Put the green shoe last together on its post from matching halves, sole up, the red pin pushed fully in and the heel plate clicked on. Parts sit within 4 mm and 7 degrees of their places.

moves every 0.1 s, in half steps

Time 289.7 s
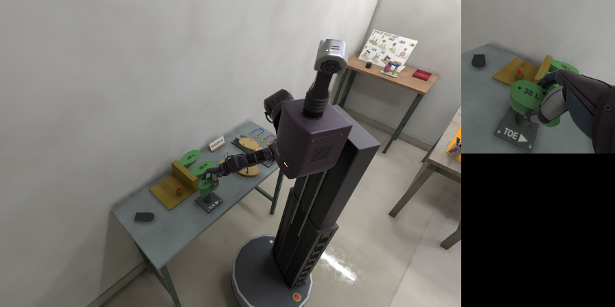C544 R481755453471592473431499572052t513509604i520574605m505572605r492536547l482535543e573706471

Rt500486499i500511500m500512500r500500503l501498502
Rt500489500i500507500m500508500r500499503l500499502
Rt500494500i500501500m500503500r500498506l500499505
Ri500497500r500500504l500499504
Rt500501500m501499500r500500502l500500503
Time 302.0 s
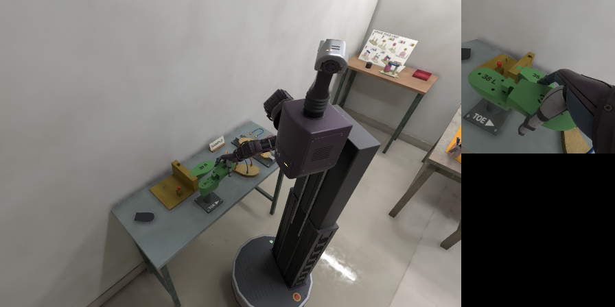C544 R498748470474593475429499571081t513489603i520587605m505590606r492534554l482532548e591694480

Rl500500501
hold
R500498498r500500501
R500488498l500501501
R498474499
R489460497
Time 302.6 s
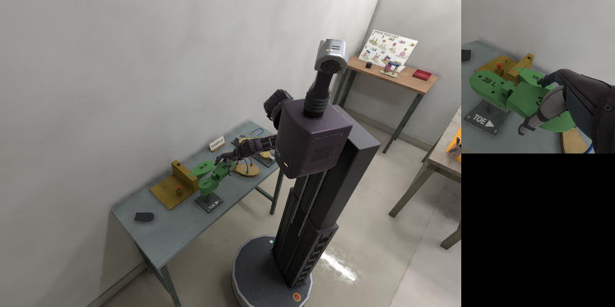C544 R498745470474593475429499571081t513489603i520587605m505590606r492533556l482533550e592693480

R476456496e476500527
R447470495
R422488495
R416500493
R428504494
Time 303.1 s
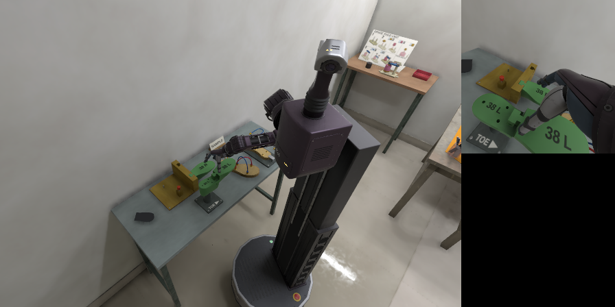C544 R484740470474593475429499571081t513489603i520587605m505590606r492533556l482533550e579698484

R455510495
R479518497
R495524495
R499526496
R499526496
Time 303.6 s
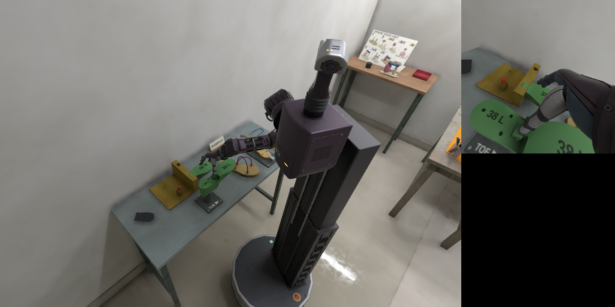C544 R479745469474593475429499570081t513489603i520587605m505590606r492533556l482533550e573701483

R497528497
R497530497500500500500
R499528496e498502499
R499526496t500502501
R500524498
